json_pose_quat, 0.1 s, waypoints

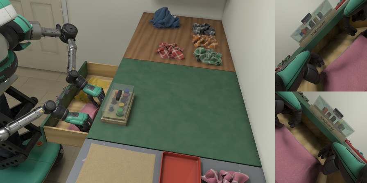R 558 -93 744, 35 0 -94, 92 21 35, 22, tips 15 29 125, 24 65 126, 7 65 125, -10 40 66, -21 39 59. L 564 98 743, 36 0 -93, -92 20 -35, 23, tips 15 -28 124, 24 -66 125, 7 -66 125, -10 -40 66, -21 -39 60. Base. Camera 907 -898 1643, -11 79 -60, 98 17 5
{"right": {"position": [0.558, -0.093, 0.744], "rotation": [0.138, 0.619, 0.765, 0.114], "gripper": 0.022, "thumb": [0.015, 0.029, 0.125], "index": [0.024, 0.065, 0.126], "middle": [0.007, 0.065, 0.125], "ring": [-0.010, 0.040, 0.066], "little": [-0.021, 0.039, 0.059]}, "left": {"position": [0.564, 0.098, 0.743], "rotation": [0.142, -0.622, 0.761, -0.114], "gripper": 0.023, "thumb": [0.015, -0.028, 0.124], "index": [0.024, -0.066, 0.125], "middle": [0.007, -0.066, 0.125], "ring": [-0.010, -0.040, 0.066], "little": [-0.021, -0.039, 0.060]}, "base": [0.000, 0.000, 0.000]}

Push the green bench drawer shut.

{"right": {"position": [0.562, -0.093, 0.745], "rotation": [0.152, 0.616, 0.763, 0.124], "thumb": [0.015, 0.028, 0.124], "middle": [0.006, 0.066, 0.125]}, "left": {"position": [0.567, 0.098, 0.744], "rotation": [0.157, -0.620, 0.759, -0.122], "gripper": 0.024, "little": [-0.022, -0.039, 0.059]}}
